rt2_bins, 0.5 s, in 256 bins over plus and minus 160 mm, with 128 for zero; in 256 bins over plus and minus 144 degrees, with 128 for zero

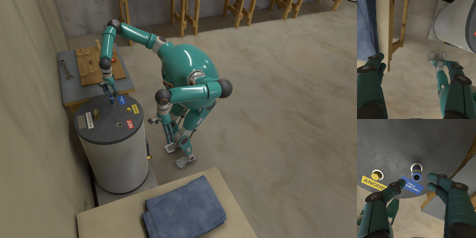R 512 -144 892, 1 0 -100, 41 -91 0, 45, tips 0 -32 146, 12 31 147, -12 31 147. L 424 428 1029, 0 0 -100, 0 -100 0, 126, tips 0 75 145, 12 -74 147, -12 -74 147. Base. Camera 819 1160 2001, -38 -57 -73, -85 52 3

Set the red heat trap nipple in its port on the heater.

0 112 58 173 127 128 161 163 128 128 128 128 128 128 128 128 128 128 128 128 128 128 128 0 128 128 128 128 128 128 128 128 128 128 128 128
